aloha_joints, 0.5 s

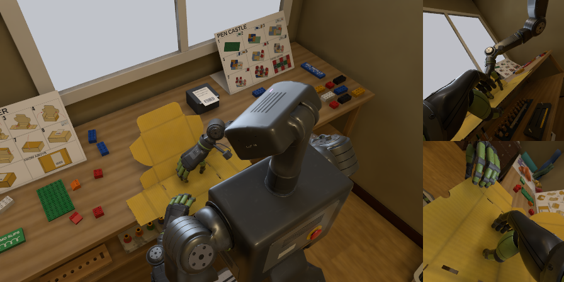R joints 46 26 -61 89 73 -63 -46, 447 -18 17, 8 0 -100, -2 100 0, 55, tips 15 11 125, 20 81 125, 4 81 125, -12 82 121, -27 84 109. L joints -28 16 -5 113 108 -42 -96, 316 73 37, 46 -65 -60, -40 45 -79, 49, tips 16 -13 124, 21 -76 125, 4 -77 125, -12 -77 121, -27 -80 109. Torso joints 405. Base. Camera -264 360 1082, 57 -37 -73, -55 -84 0
[-0.489, 0.274, -0.082, 1.974, 1.889, -0.740, -1.678, 0.51, 0.016, -0.013, 0.124, 0.021, -0.076, 0.125, 0.004, -0.077, 0.125, -0.012, -0.077, 0.121, -0.027, -0.080, 0.109, 0.799, 0.452, -1.072, 1.549, 1.279, -1.102, -0.803, 0.57, 0.015, 0.011, 0.125, 0.020, 0.081, 0.125, 0.004, 0.081, 0.125, -0.012, 0.082, 0.121, -0.027, 0.084, 0.109, 0.405, 0.000, 0.000, 0.000]

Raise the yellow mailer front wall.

[-0.298, 0.489, -0.240, 2.136, 1.343, -0.580, -0.816, 0.08, 0.018, -0.048, 0.116, 0.020, -0.060, 0.122, 0.004, -0.069, 0.123, -0.012, -0.072, 0.121, -0.028, -0.074, 0.109, 0.766, 0.452, -1.069, 1.515, 1.300, -1.065, -0.859, 0.42, 0.015, 0.023, 0.124, 0.021, 0.080, 0.126, 0.004, 0.081, 0.125, -0.013, 0.082, 0.121, -0.028, 0.085, 0.109, 0.406, 0.000, 0.000, 0.000]
